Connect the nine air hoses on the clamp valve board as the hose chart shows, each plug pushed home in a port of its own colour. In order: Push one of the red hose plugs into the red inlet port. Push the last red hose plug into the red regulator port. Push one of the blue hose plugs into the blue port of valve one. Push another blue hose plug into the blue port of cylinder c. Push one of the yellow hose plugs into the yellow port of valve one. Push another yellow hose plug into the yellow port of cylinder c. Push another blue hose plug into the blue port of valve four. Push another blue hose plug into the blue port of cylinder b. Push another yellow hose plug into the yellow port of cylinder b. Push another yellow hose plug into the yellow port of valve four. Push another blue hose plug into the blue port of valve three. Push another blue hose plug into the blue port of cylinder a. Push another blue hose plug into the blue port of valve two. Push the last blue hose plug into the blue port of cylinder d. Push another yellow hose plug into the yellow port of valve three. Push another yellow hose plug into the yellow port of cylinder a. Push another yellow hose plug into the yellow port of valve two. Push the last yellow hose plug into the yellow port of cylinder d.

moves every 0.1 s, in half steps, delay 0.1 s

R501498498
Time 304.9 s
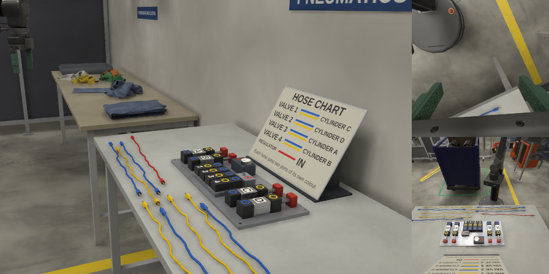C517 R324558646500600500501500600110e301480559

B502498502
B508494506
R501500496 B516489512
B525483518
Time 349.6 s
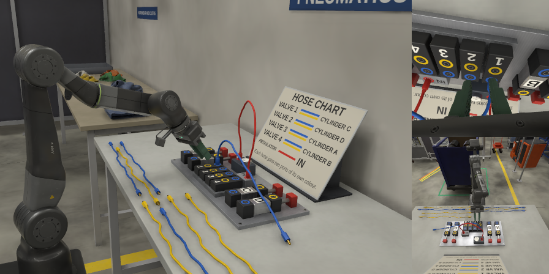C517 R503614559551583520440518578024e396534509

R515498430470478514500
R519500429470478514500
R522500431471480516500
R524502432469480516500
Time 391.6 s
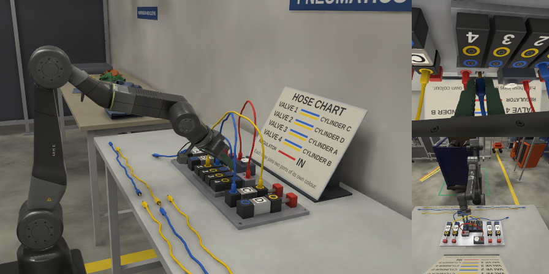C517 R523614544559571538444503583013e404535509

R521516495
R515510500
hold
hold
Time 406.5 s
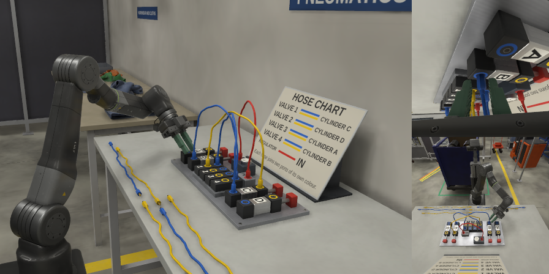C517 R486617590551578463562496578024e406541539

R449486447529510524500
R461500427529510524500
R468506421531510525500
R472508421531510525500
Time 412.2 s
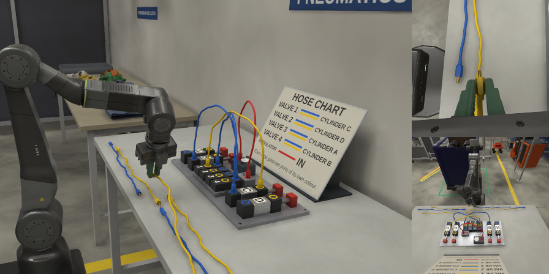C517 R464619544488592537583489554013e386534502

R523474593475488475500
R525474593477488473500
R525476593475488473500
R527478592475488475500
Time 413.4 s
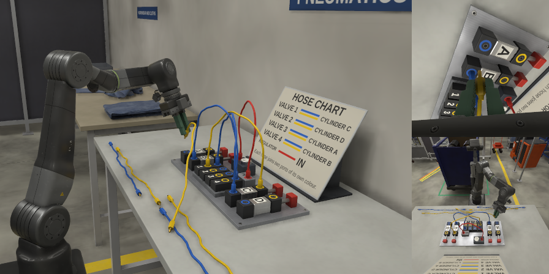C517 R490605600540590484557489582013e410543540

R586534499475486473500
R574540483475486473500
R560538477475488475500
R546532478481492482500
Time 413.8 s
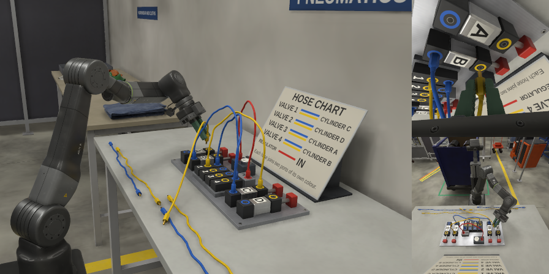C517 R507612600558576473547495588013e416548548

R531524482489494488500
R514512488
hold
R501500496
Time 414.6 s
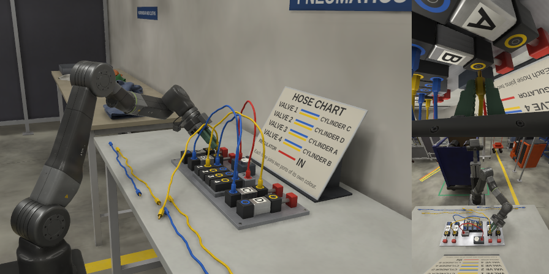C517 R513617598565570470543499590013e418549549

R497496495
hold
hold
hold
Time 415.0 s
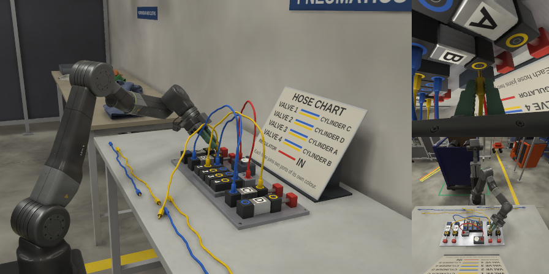C517 R513616597565570470543499590013e418548549

hold
R501504496498500500500
R501510496
R500514498
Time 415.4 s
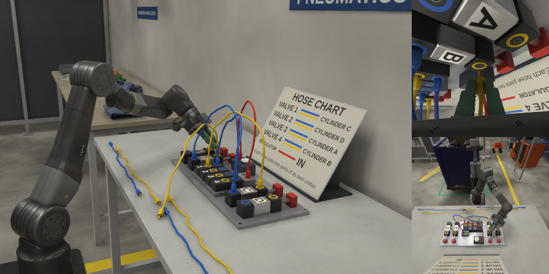C517 R513617597565570469543500590013e419549549

R500516498
R500516498
R499518496
R499520496
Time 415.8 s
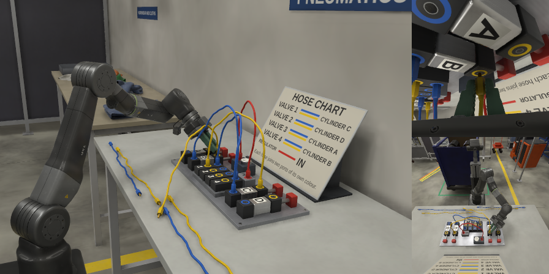C517 R513620597565569469543499590013e419549550

R499522496
R499520496
R499514496499502504500
hold
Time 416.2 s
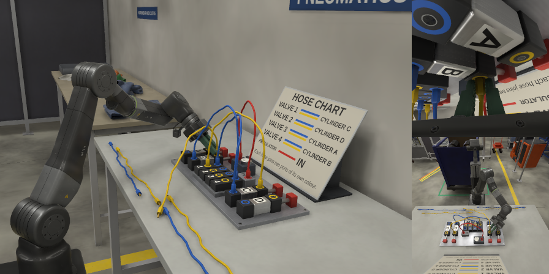C517 R513622597566569469543499590013e419550551

hold
hold
R499506496
R499498496
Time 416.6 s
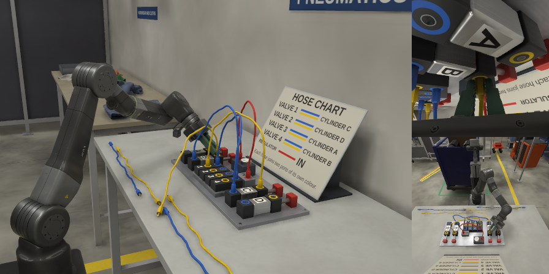C517 R513622597565569469544499590013e419550551

R499496496
hold
hold
R499494496500500500515
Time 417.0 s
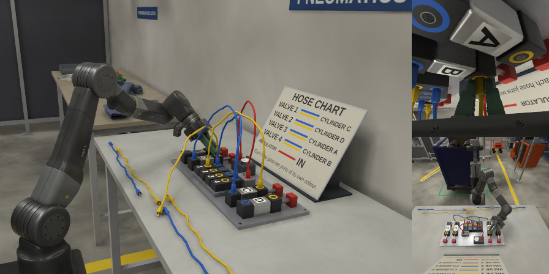C517 R513622597564570469544500590013e419550551

R499494496500500500510
hold
hold
hold
hold
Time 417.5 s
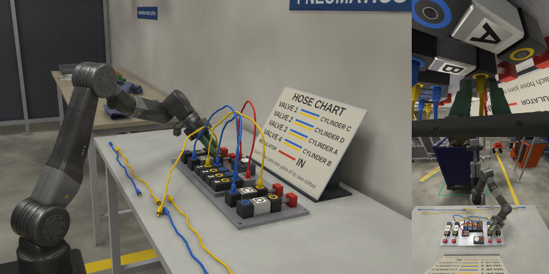C517 R513621597564570469544500590023e419550551

R490494502500498502500
R475482508499496504500
R461468516494490510500
R450460521490480519500
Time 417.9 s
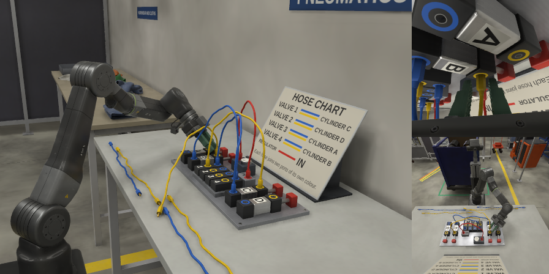C517 R508618599563572470540504592023e417548550

R441460519488476526500
R439460513488476528500
R438466507488476528500
R433470496486474528500
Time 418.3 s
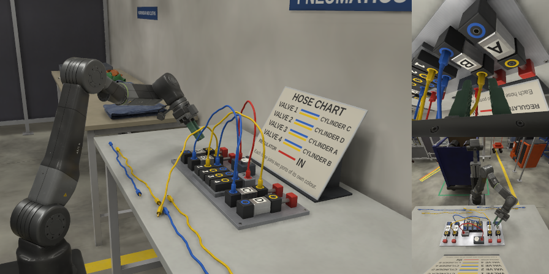C517 R495610603553581474520518596023e411545546

R434476482486474528500
R441484463488476528500
R450494449488476528500
R460500438488476528500
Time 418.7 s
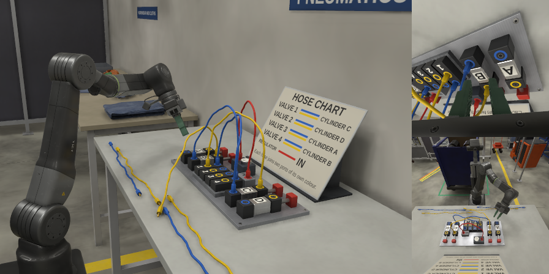C517 R482606596540588475496529595023e406541538

R470502431488476528500
R478504427486476528500
R481506426486476526500
R486506427488476526500
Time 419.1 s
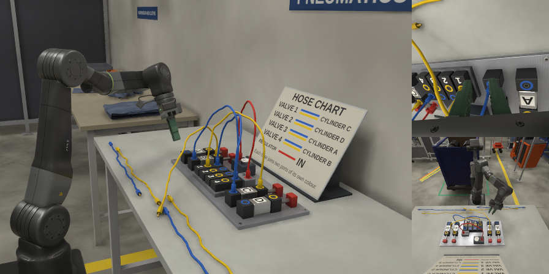C517 R477608581527592472472535589023e403538528

R488504427488476528500
R490504426486476528500
R492506426486476526500
R494506425486476526500
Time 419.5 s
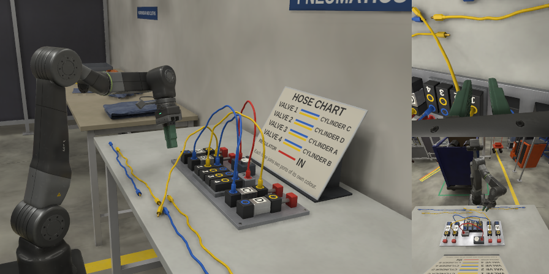C517 R475609565514593467448535578023e402536522

R495506425486474528500
R496508427488474528500
R496508427488476526500
R496510427486476526500
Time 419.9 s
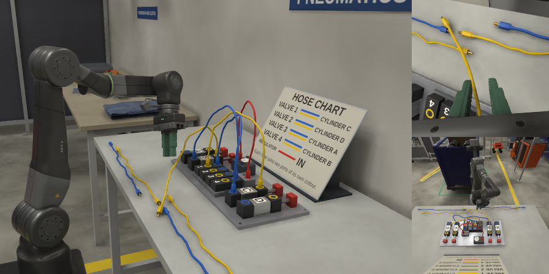C517 R474611549501592460428528563023e402536518

R498512428486476526500
R498514428486474526500
R498518428486474526500
R499522430488476526500
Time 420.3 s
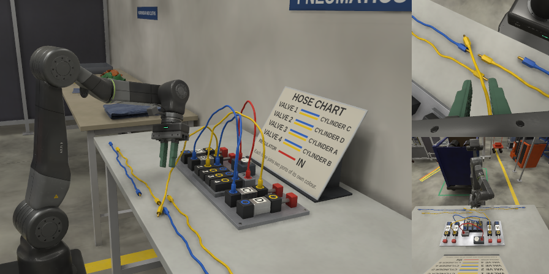C517 R474614533492586450412517545023e404536517

R500528434488476526500
R499536438486474526500
R500538452487478522500
R501538473493486514500
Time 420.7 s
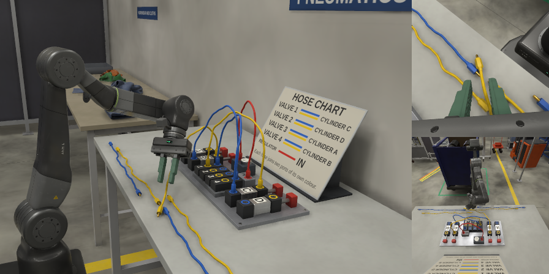C517 R474622520486579441404503527023e408537518

R499528488496494507500
R499512496499498502500
hold
hold
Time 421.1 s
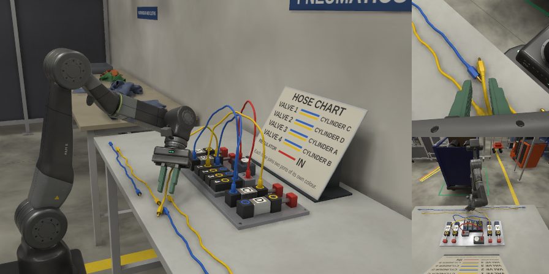C517 R474626519485578439403500524023e410537519

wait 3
R498500500
hold
hold
R500500500
hold
R498500499500500498500
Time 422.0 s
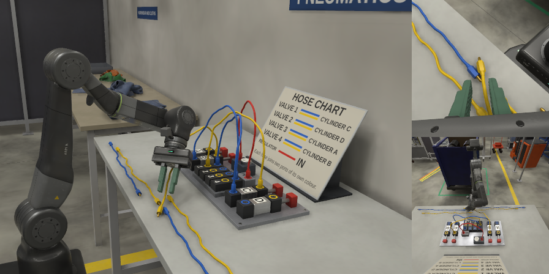C517 R474626519485578439403500524023e410537520

R491502490505498488500
R487506481511496477500
R484506477511494470500
R484506477511494470500
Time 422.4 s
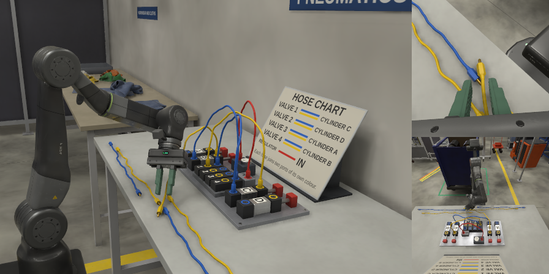C517 R472627516498582443403513522023e401535513

R484504477511496470500
R486506479512496472500
R494518477506498482500
R502528475
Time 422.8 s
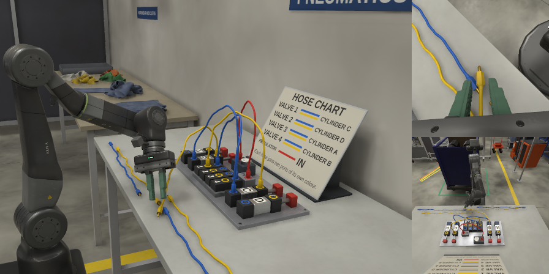C517 R469629511516585449407530521023e390534505

R508528483500500500500
R507520494
R504510499
hold
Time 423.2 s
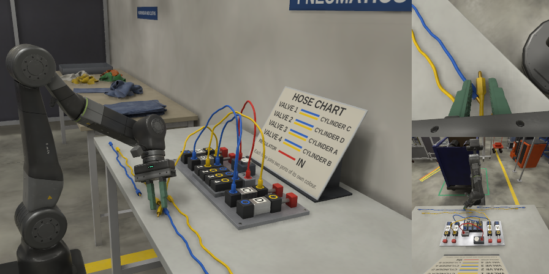C517 R471634509515585449407530521023e392534506

hold
R498500500500500500476
hold
hold
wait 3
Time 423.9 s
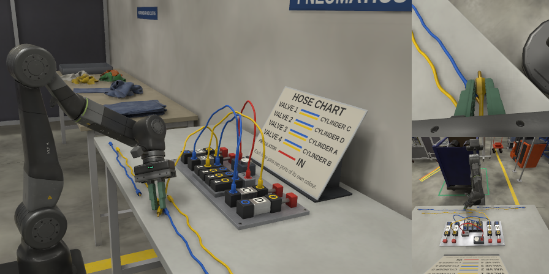C517 R470634509515585449407530521013e392534506

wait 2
R507480504506500499500
R516464513514500497500
R528462520523502494500
R539468525532504494500
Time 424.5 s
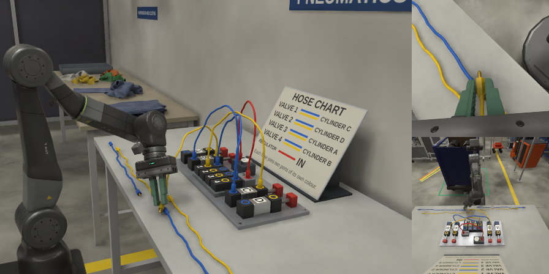C517 R473629510517588456407530524013e389534504

R548472525537506493500
R550474527539506490500
R550476527539504490500
R550480527537504491500
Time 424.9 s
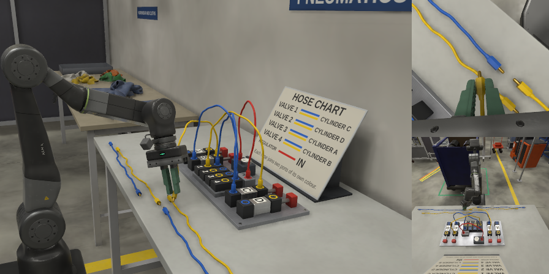C517 R483623516521596481410527535013e389534504

R550482527537504491500
R551480529537504491500
R551480529539506490500
R551482529539506490500
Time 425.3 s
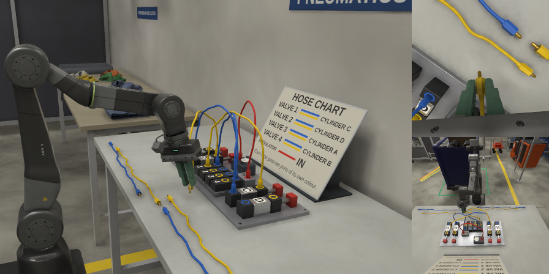C517 R495619522527596507413521545013e393534505

R550482527537504491500
R549484529537504491500
R547484531539504490500
R548486533539504490500
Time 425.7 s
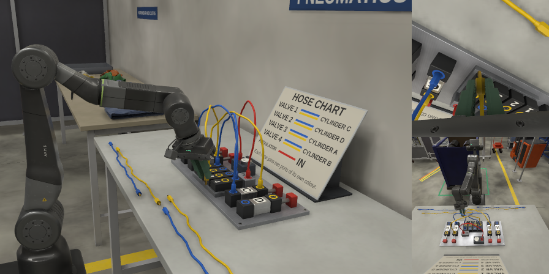C517 R506615529534588533416513553013e398534506

R546492536539504490500
R541500539537504493500
R532508535528504495500
R521514528517502496500
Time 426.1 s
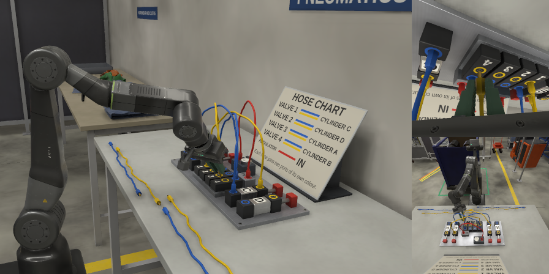C517 R516614537540574554419502558013e406535506

R510510514
R501504504
hold
hold
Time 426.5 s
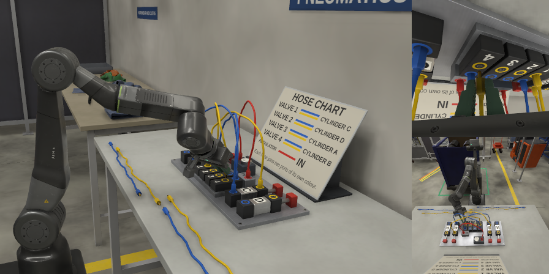C517 R518616540542570558419500558013e408536506

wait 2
R498504500502502501500
R498510500503502503500
R500514500
R500516500
